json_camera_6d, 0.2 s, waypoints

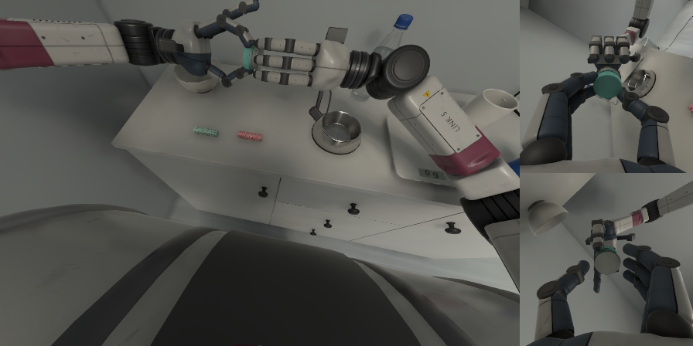R 13 -218 337, -98 -18 11, -19 53 -83, 50, tips 0 -35 145, 23 32 147, 0 33 147, -23 33 146. L -26 -235 348, 98 17 -9, -8 79 60, 26, tips 0 23 144, 23 -20 145, 0 -21 147, -23 -77 145. Camera 405, 0 -46 -89
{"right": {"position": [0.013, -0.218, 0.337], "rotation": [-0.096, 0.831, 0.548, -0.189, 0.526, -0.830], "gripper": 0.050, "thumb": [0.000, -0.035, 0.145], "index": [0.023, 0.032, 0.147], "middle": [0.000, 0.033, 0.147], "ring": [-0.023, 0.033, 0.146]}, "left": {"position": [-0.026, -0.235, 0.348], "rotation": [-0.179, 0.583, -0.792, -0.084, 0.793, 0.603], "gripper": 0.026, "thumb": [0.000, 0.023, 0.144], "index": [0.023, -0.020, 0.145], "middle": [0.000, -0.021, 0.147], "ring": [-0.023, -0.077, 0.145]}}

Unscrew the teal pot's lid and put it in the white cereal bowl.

{"right": {"position": [0.014, -0.220, 0.336], "rotation": [-0.002, 0.539, 0.842, -0.218, 0.822, -0.526], "gripper": 0.050, "thumb": [0.000, -0.035, 0.145], "index": [0.023, 0.033, 0.147], "middle": [0.000, 0.034, 0.147], "ring": [-0.023, 0.034, 0.146]}, "left": {"position": [-0.026, -0.233, 0.349], "rotation": [-0.156, 0.402, -0.902, -0.122, 0.899, 0.421], "gripper": 0.011, "thumb": [0.000, -0.013, 0.125], "index": [0.023, 0.011, 0.130], "middle": [0.000, 0.009, 0.133], "ring": [-0.023, -0.077, 0.145]}}
